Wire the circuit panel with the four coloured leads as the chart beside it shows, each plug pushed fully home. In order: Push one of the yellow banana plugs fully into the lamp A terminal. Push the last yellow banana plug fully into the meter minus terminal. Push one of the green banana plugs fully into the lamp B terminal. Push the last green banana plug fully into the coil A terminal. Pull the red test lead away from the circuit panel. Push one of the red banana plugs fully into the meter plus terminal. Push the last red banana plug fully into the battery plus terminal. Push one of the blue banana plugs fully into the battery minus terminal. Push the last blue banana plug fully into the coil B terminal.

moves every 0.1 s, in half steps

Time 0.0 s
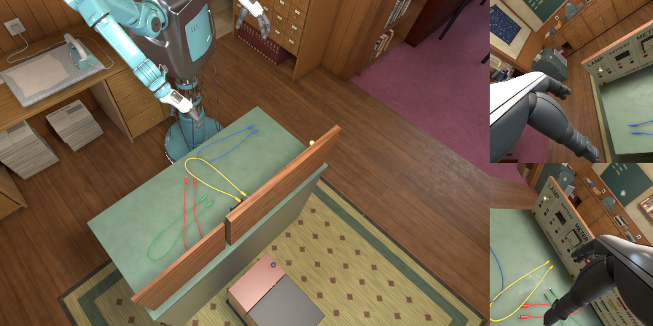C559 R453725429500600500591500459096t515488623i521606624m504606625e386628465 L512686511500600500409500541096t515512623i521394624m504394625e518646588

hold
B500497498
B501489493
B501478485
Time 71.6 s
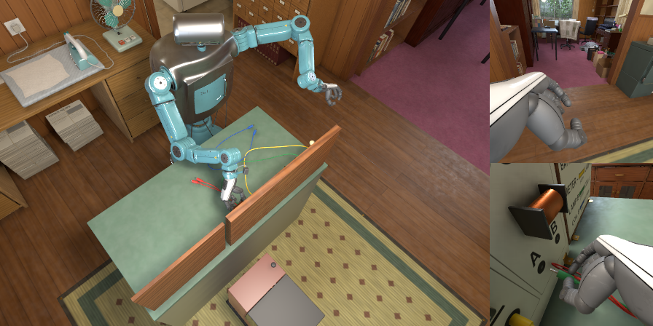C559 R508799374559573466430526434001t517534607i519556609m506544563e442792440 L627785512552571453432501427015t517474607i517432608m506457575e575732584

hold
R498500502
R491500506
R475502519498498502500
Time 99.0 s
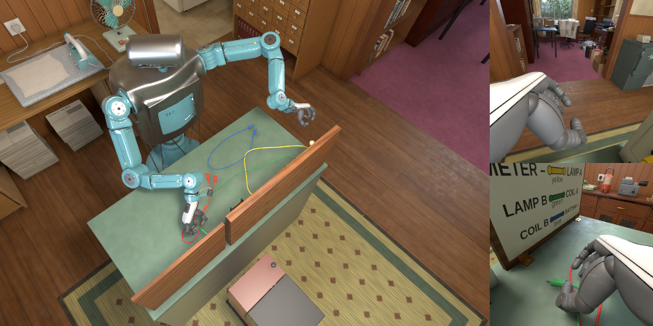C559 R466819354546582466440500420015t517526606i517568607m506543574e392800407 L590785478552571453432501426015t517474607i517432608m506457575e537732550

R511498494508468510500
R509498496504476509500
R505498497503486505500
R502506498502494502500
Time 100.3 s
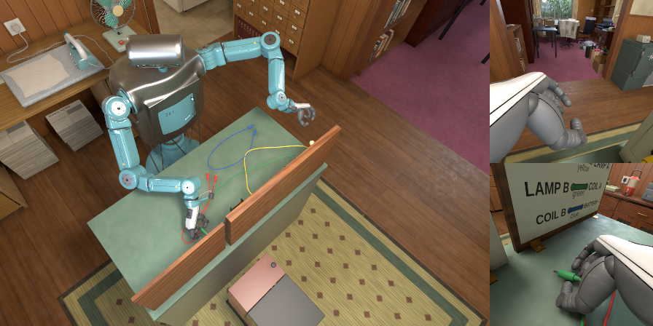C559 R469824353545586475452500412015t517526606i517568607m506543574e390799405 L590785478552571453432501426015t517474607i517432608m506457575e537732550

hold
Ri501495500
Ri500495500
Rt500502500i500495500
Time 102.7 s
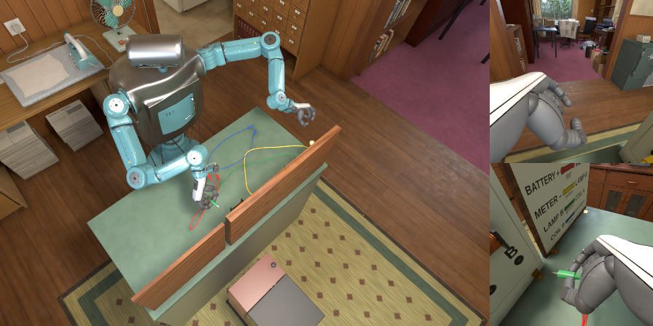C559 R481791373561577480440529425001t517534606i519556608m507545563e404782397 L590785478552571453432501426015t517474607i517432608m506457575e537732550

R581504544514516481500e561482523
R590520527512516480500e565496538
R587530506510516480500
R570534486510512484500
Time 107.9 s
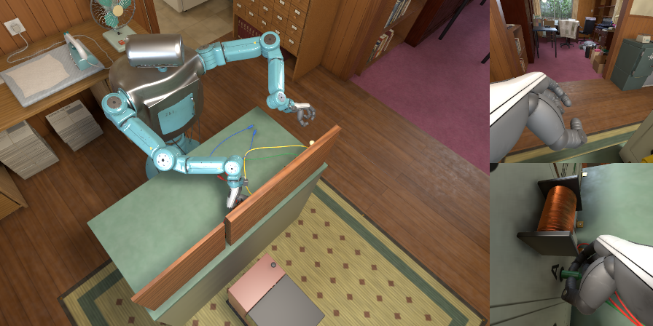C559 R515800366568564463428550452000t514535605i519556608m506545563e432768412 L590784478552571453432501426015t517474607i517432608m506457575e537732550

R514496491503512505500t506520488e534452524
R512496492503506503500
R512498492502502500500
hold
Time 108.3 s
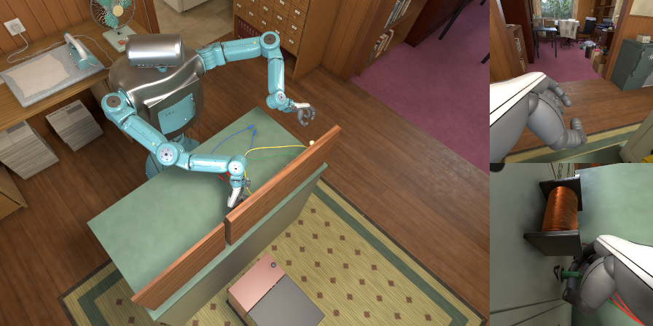C559 R515800366564566461424549457001t513536605i519556608m506546563e436763414 L589784478552571453432501426015t517474607i517432608m506457575e537733550

hold
hold
hold
hold
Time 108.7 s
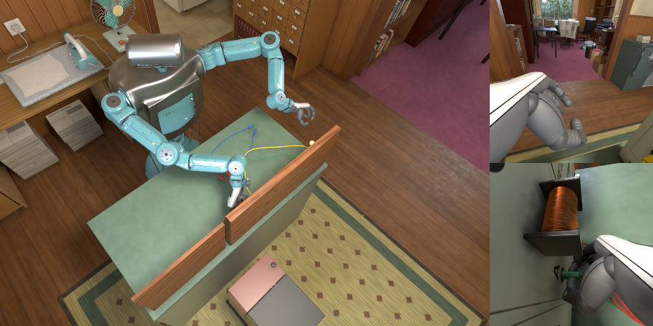C559 R515800366564566461424549457001t513536605i519556608m506546563e436763414 L589784478552571453432501426015t517474607i517432608m506457575e537732550

hold
R505498497
R498500502
R496500501
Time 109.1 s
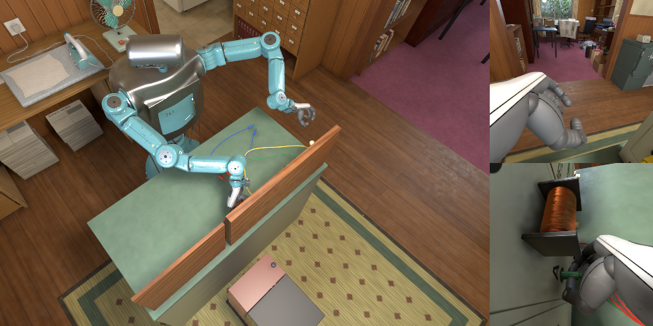C559 R515800366565566461424549457000t513536606i519556608m506546563e434764412 L590785478552571453432501426015t517474607i517432608m506457575e537733550

R498500502i504479485
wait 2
Rt506521487
hold
R498500502
hold
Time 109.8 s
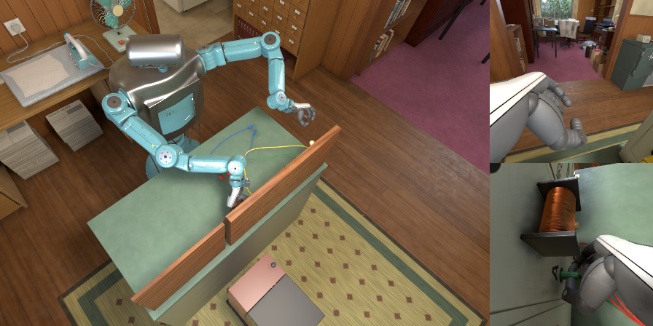C559 R515800366565566461424549457000t514535606i519556609m506545563e434765412 L590785478552571453432501426015t517474607i517432608m506457575e537733550

hold
hold
Rt505515492i502486490m500499502
Rt504503498i500501496m500500506
Rt503492500i499511499m500498508
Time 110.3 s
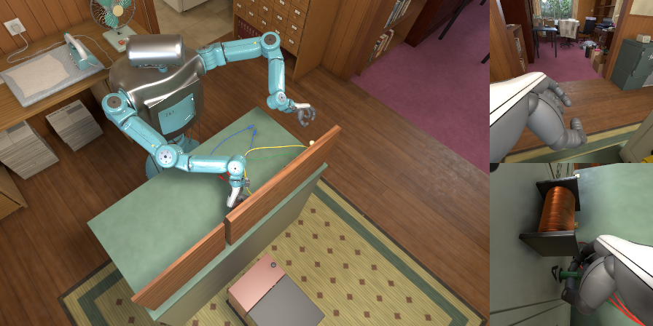C559 R514800367564566461424549457001t515535606i519557607m507544566e434765412 L590785478552571453432501426015t517474607i517432608m506457575e537733550

R498498502t502490500i497513499m500499506
R498500500t502490501i498512500m500500505
Rt501496500i499504500m500500505
Rm499501505
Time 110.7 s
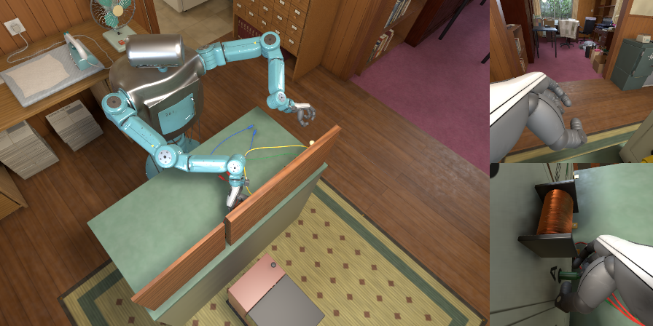C559 R514799367564566461424549457016t518525607i517569607m507543572e434765412 L590785478552571453432501426015t517474607i517432608m506457575e537732550

Rt500501500i500498501m499501506
Rm499502506
Ri500499500
R496500499m500502505e492496490
R489492504500498500500e482498478
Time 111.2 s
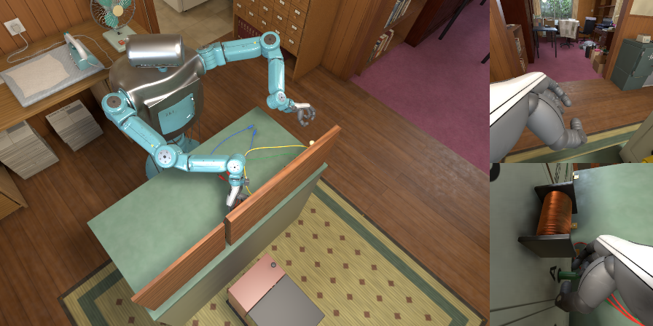C559 R514799367564566461424549457015t518526607i517568608m506543575e433764411 L590785478552571453432501426015t517474607i517432608m506457575e537732550

R471476520498492502500
R453460537497484503500m500500499
R440460540495474505500
R435468535492466507500m500500498
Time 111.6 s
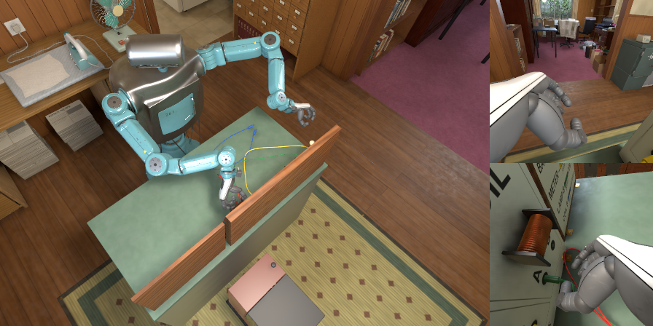C559 R505792374567566467428546448015t518526607i517568608m506544577e423769402 L590785478552571453432501426015t517474607i517432608m506457575e537732550

R435482525492462509500m500500498e425516451
R440490514492462509500m500499498e424508455
R443494506492462507500e421506459
R445498500491462506500
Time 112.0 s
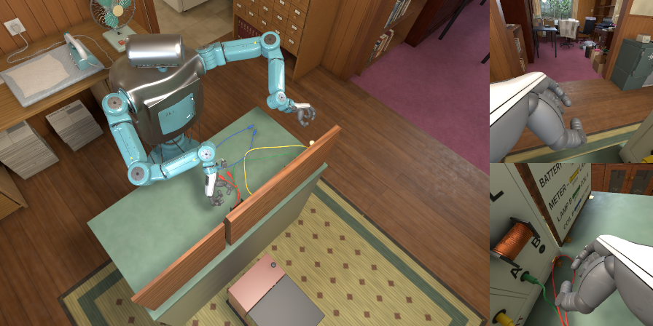C559 R492789378571568481443539427014t518526607i517568608m506544575e407772393 L590785478552571453432501426015t517474607i517432608m506457575e537732550

R445498499491462504500
R445496499491460504500
R446498497489462504500
R448500495489462502500
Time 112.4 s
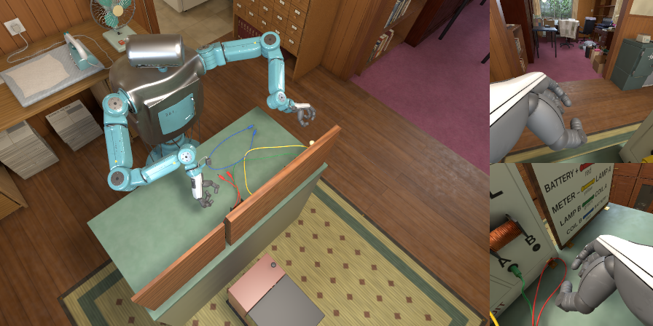C559 R482789378572569495463532413014t518526607i517568608m506543574e389772387 L590785478552571453432501426015t517474607i517432608m506457575e537732550

R448500495489462502500
R446498495490462500500
R446500495490462500500e400478497
R446500493490462500500e402472502
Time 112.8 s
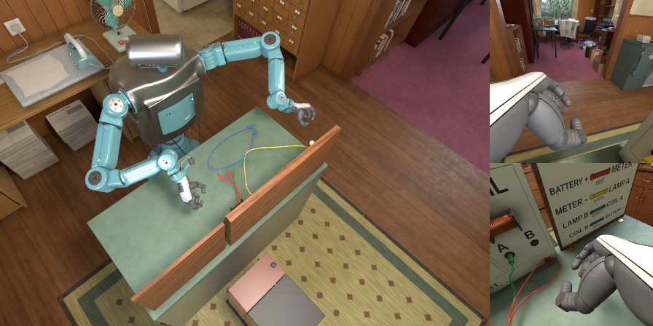C559 R469789378570570511492523403014t518526607i517568608m506543574e368770385 L590785478552571453432501426015t517474607i517432608m506457575e537732550

R448500493490462498500e402470508
R448502493491462496500
R448500493491462496500
R448500493491462496500
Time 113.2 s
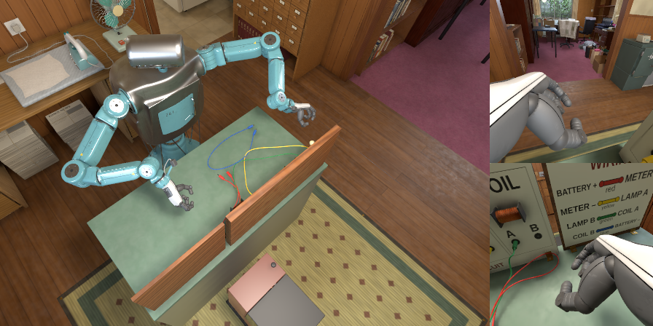C559 R458789377567570525520516403014t518526607i517568608m506543574e348763388 L590785478552571453432501426015t517474607i517432608m506457575e537733550

R448502493491462496500
R448502493491462494500
R448502493491460494500
R449502491491460494500
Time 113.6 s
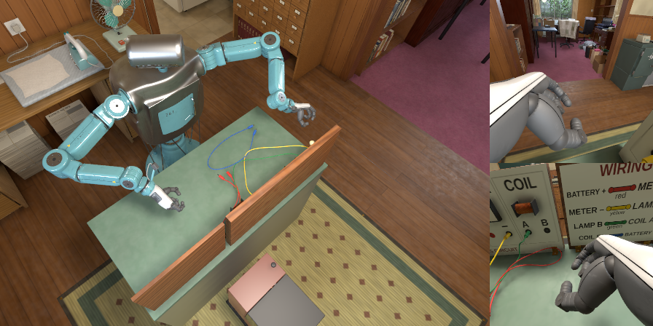C559 R446789376560570538547508412014t518526607i517568608m506543574e334754394 L590785478552571453432501426015t517474607i517432608m506457575e537733550

R451502492491462492500
R455500492493466492500
R466500495495476495500
R480500498497484495500
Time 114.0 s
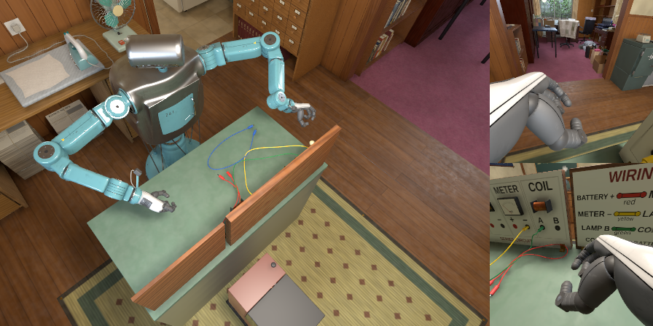C559 R437790375554570548566501425014t518526607i517568608m506543574e328749398 L590785478552571453432501426015t517474607i517432608m506457575e537733550

R492500500
hold
hold
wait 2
R502500500
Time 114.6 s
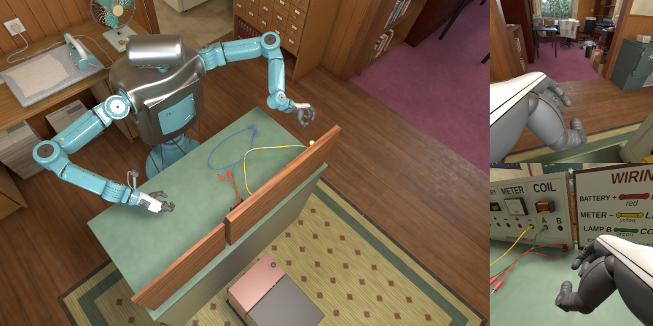C559 R436790375553569549568500427014t518526607i517568608m506543574e328749398 L590785478552571453432501426015t517474607i517432608m506457575e537733550

hold
hold
hold
R507500497500502500500
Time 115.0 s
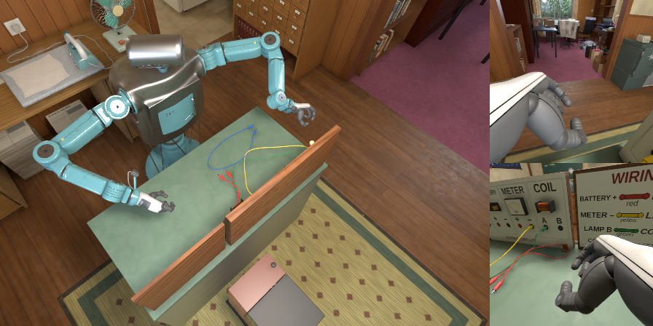C559 R436790375553569549568500427014t518526607i517568608m506543574e328749398 L590785478552571453432501426015t517474607i517432608m506457575e537733550

R513500495500508502500
R531502490500518502500
R546502487498528502500
R555502483498534502500
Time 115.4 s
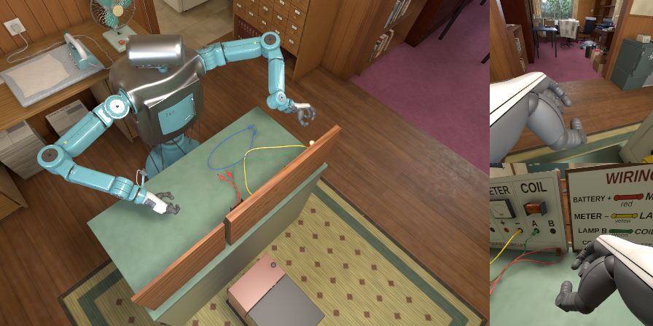C559 R443790372558571540556500417014t518526607i517568608m506543574e331752396 L590785478552571453432501426015t517474607i517432608m506457575e537733550

R559504482500538502500
R559504480500538502500
R558504478498540502500
R558506480498540502500
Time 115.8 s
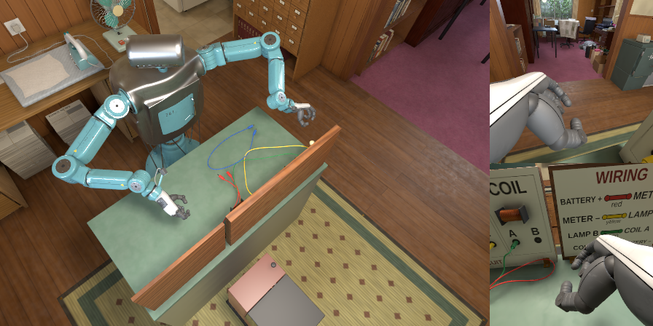C559 R456791367566572522532500405014t518526607i517568608m506543574e342761390 L590785478552571453432501426015t517474607i517432608m506457575e537733550

R557510481498540502500e578544480
R555514481500540502500
R553516481500538502500
R548524484499538504500
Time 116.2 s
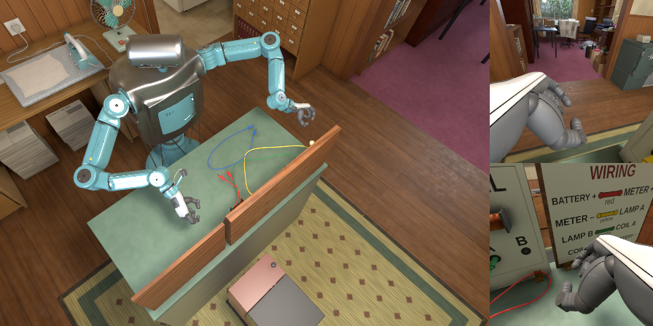C559 R468794362569573503504501400014t518526607i517568608m506543574e359770387 L590785478552571453432501426015t517474607i517432608m506457575e537732550

R546532485499538504500
R542542486499538504500
R537552488500538502500
R535562491500538502500e575534520
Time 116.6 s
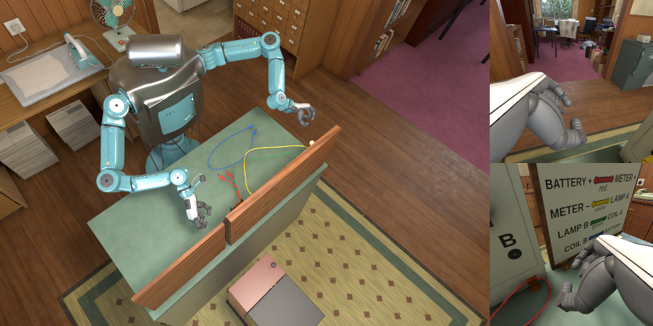C559 R476804359565574484476501403014t518526607i517568608m506543574e377779389 L590785478552571453432501426015t517474607i517432608m506457575e537732550

R531566490500536502500
R526560491500530502500
R520554492502524502500
R511536494500514502500
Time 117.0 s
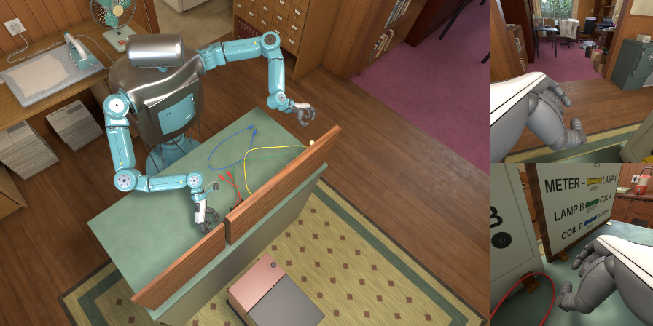C559 R481816356559575472457500410014t518526607i517568608m506543574e391785394 L590785478552571453432501426015t517474607i517432608m506457575e537732550

R505518497500506502500
R502506498
R502500500500502500500
hold
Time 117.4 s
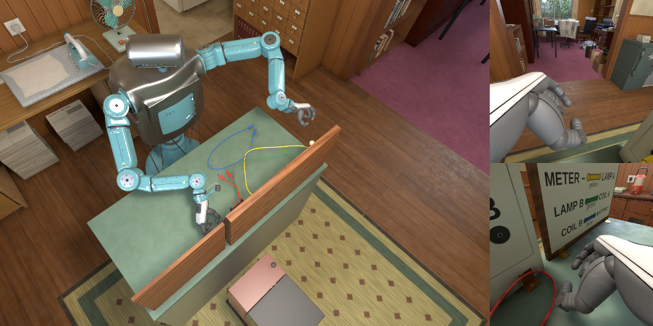C559 R482817356558576470455500411014t518526607i517568608m506543574e393786395 L590785478552571453432501426015t517474607i517432608m506457575e537732550

hold
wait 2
R510506492500502500500
R524510483500506500500
R538516475500510500500
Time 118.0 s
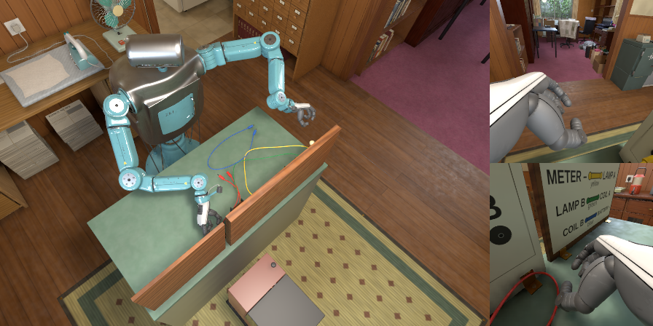C559 R484818354558576469453500412014t518526607i517568608m506543574e396786396 L590785478552571453432501426015t517474607i517432608m506457575e537732550

R545524473500512500500e564490518
R535528479500510500500
R519528488
R507522495
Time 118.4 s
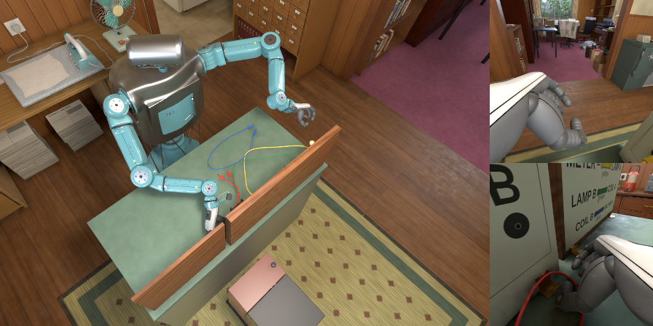C559 R491824350555576466447500415014t518526607i517568608m506543574e406785400 L590785478552571453432501426015t517474607i517432608m506457575e537732550

R502514498
R500506500
hold
Rt499500500
hold
Rt499503500i500498501
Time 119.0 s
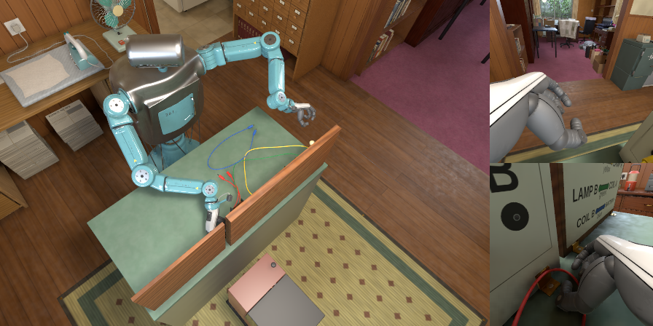C559 R492826350556576465447500415014t518526607i517568607m506543574e407785400 L590785478552571453432501426015t517474607i517432608m506457575e537732550

R500504500t500505500i500495500
hold
Ri501495500
R500504500t500502500i501495500
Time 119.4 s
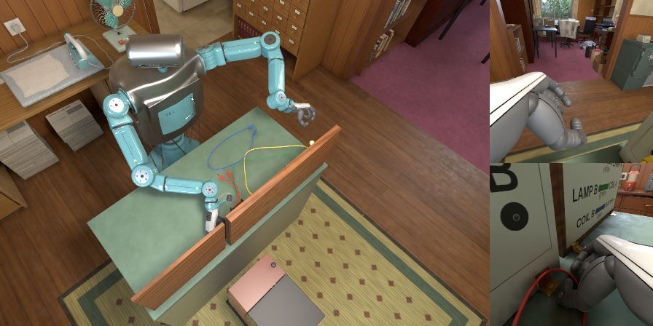C559 R491826349556576465447500415007t518531606i518563608m506543574e407785400 L590785478552571453432501426015t517474607i517432608m506457575e537732550

hold
Rt499502500i500495500
Rt499503500i500495500
Rt499503500i500495500
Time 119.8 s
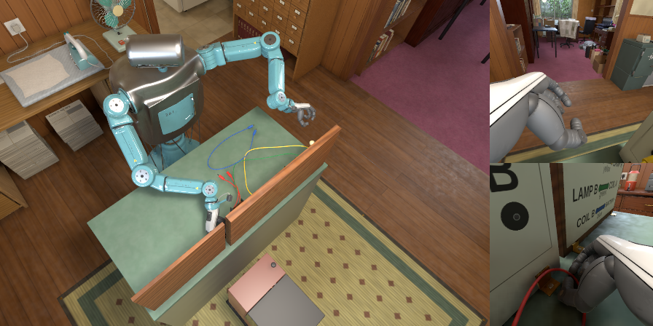C559 R492826350556575465447500415001t518533606i519557608m506543574e407785400 L590785478552571453432501426015t517474607i517432608m506457575e537732550

Rt499503500i500495500
Rt500503500i501495500
Rt500503500i501495500
Rt500504500i501495499
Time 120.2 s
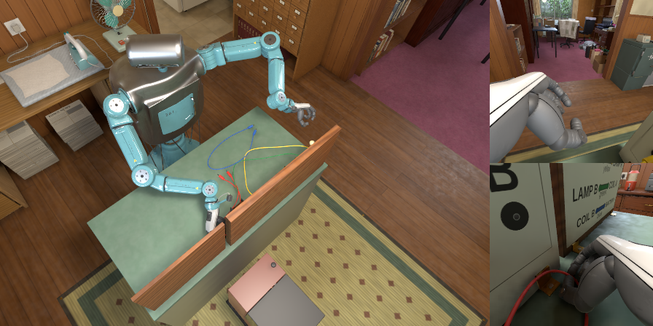C559 R492826350556576466447500415000t518536607i519552608m506543574e407785400 L590785478552571453432501426015t517474607i517432608m506457575e537732550

Rt499504500i500495499
Rt499505499
Rt499501499i500498499
Rt500505497i501495496m500500499
Rt500507496i502493495m500500497
Rt500509496i502492495
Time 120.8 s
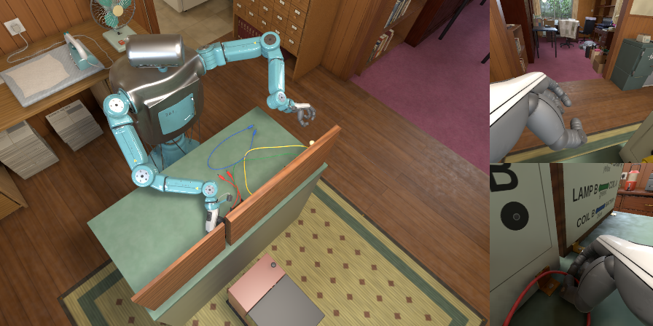C559 R492826350556576466447500415000t519537606i520551608m506543573e407785400 L590785478552571453432501426015t517474607i517432608m506457575e537732550

Rt500508496m500500497
Rm500500497
R498500500m500500497
R498494502m500500497
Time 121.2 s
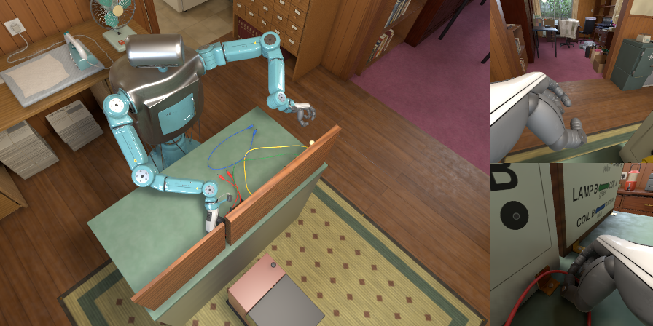C559 R491826350556576466447500415000t518538606i519550607m506543569e407785400 L590785478552571453432501426015t517474607i517432608m506457575e537732550

R496476509500496500500m500500497
R494458517500492500500t500505498i501495497m500500497
R492442529502486502500t500503499i501497498m500500497
R491434535503480505500m500501498e467480473
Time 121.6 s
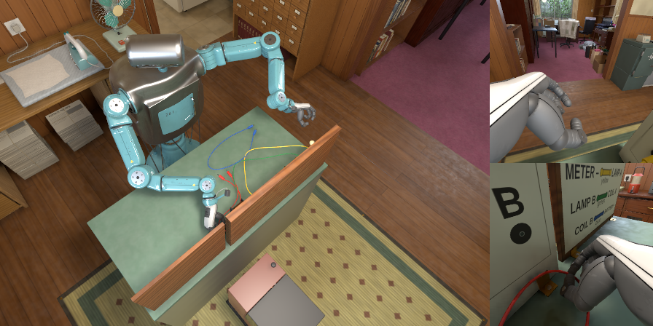C559 R490818353557576469452500412000t518538606i519550608m506543565e403784398 L590785478552571453432501426015t517474607i517432608m506457575e537732550

R492436535503476505500i501496498e469476473
R493448531503476505500t500504498i501495497
R495466522501484504500i500496497m500501499
R497482512500490502500t499503499
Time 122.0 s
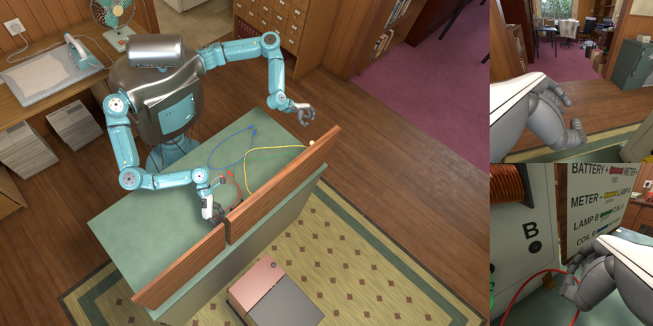C559 R489807360558579479466500406000t519538606i521550608m506545564e397781393 L590785478552571453432501426015t517474607i517432608m506457575e537732550

Rm500500501
Ri501496498
R502500500
hold
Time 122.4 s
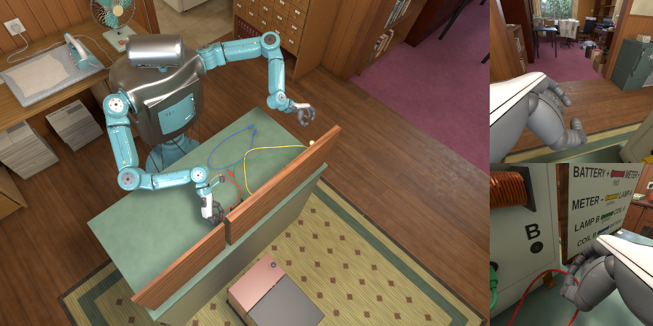C559 R489806361559579480468500405000t518538606i520550608m506544565e396780393 L590785478552571453432501426015t517474607i517432608m506457575e537732550

hold
R501492506500498500500
R505482515500496498500
R510460531499490496500
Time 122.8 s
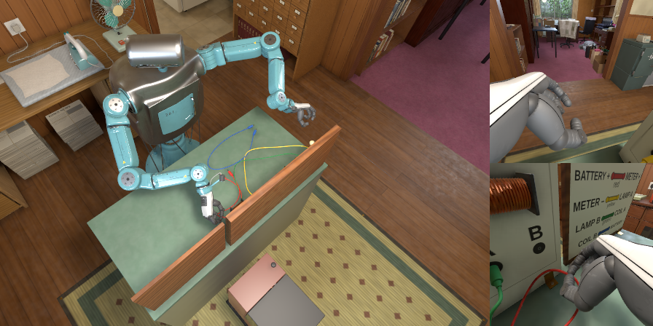C559 R489804362559578481469500405000t518538606i520550608m506545565e397780393 L590785478552571453432501426015t517474607i517432608m506457575e537732550

R515444544499484496500
R518434551499480496500e506478491
R521430556499480494500e510474490
R523430556499480494500
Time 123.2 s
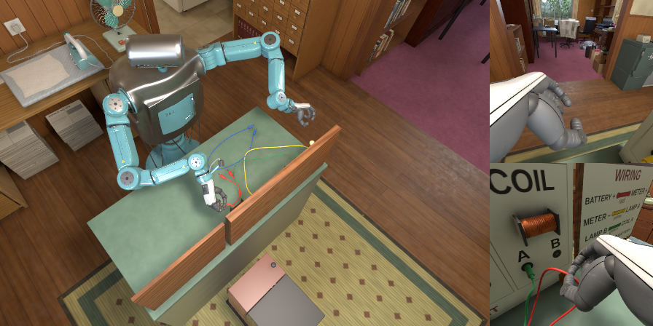C559 R493791373564576488482500402000t518538606i520550608m506545565e398776391 L590785478552571453432501426015t517474607i517432608m506457575e537732550

R523430556499480494500
R525432556499480494500
R525434554499480494500
R527432555501480494500e527470500
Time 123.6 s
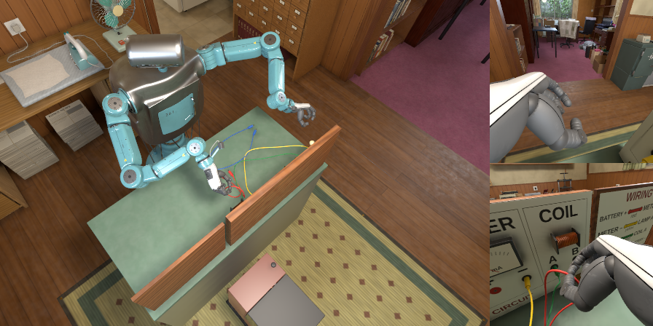C559 R498776385569573497497500400000t518538606i520550608m506545565e403772391 L590785478552571453432501426015t517474607i517432608m506457575e537732550

R527432555501480494500
R526430552501478494500
R525428546502478492500
R520422539502478492500
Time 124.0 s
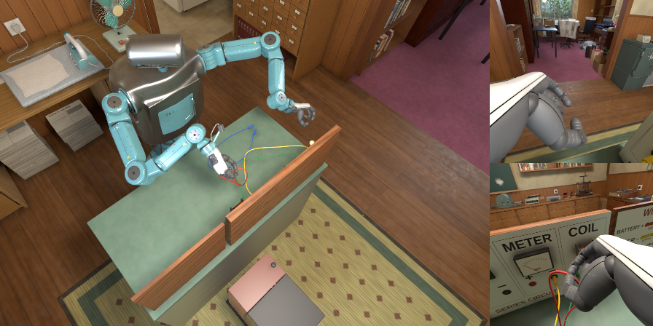C559 R504761397571569509512500401000t518538606i520550608m506545565e409765392 L590785478552571453432501426015t517474607i517432608m506457575e537732550

R516418532501480494500e522458501
R512420521501482494500e513456497
R508428512501484494500
R503438505501486494500
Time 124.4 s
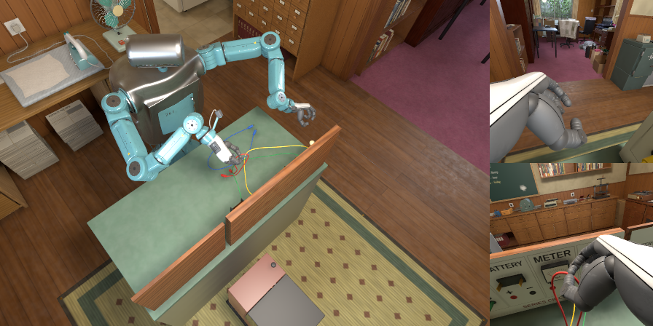C559 R507744402572566519525500403000t518538606i520550608m506545565e413757392 L590785478552571453432501426015t517474607i517432608m506457575e537732550

R502446502501490496500
R502450500501492496500
R502454500501492496500
R502454500500492498500
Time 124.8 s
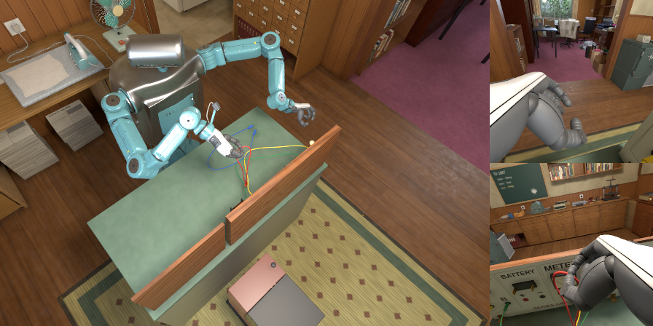C559 R507733403573564525532500405000t518538606i520550608m506545565e414751392 L590785478552571453432501426015t517474607i517432608m506457575e537732550

R502454500500492498500
R502454502500494498500
R500454502500494498500
R500454500500494498500e502466500
